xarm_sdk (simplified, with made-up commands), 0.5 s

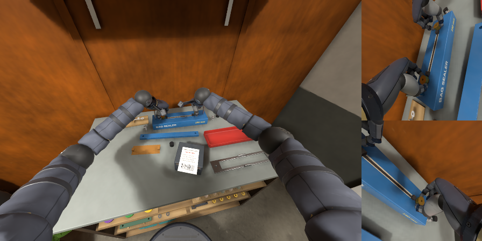R 714 -93 71, 9 -18 -98, 97 23 4, 10, tips 17 29 124, 15 65 125, 6 43 73, -10 40 65, -21 39 59. L 680 109 72, 15 12 -98, -79 61 -5, 11, tips 14 -29 124, 15 -67 125, 6 -43 71, -10 -40 63, -21 -39 57. Base. Head 0 43. Camera 133 1 546, 73 0 -68, 0 -100 0
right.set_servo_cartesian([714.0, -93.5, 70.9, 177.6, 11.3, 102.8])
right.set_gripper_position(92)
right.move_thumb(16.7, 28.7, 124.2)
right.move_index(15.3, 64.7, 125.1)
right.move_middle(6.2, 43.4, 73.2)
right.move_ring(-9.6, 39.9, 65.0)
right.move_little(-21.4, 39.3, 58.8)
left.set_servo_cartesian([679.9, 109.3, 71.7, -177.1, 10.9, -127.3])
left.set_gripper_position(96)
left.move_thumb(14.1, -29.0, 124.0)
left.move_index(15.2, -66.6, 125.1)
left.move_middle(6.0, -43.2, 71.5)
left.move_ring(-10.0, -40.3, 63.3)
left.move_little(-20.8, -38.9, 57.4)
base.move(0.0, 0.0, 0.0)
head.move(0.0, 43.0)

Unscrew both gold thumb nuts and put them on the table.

right.set_servo_cartesian([712.8, -96.8, 70.5, 177.4, 10.9, 152.3])
right.set_gripper_position(0)
right.move_thumb(15.9, 44.1, 119.4)
right.move_index(17.6, 46.9, 120.1)
right.move_middle(6.3, 43.5, 67.0)
right.move_ring(-9.6, 39.8, 59.1)
right.move_little(-20.8, 39.3, 54.9)
left.set_servo_cartesian([681.2, 107.5, 72.7, -176.8, 11.1, -78.3])
left.set_gripper_position(0)
left.move_thumb(16.5, -45.7, 119.4)
left.move_index(17.1, -51.2, 120.4)
left.move_middle(6.0, -43.3, 66.7)
left.move_ring(-9.9, -40.1, 58.6)
left.move_little(-19.8, -38.9, 54.4)
head.move(0.1, 43.0)
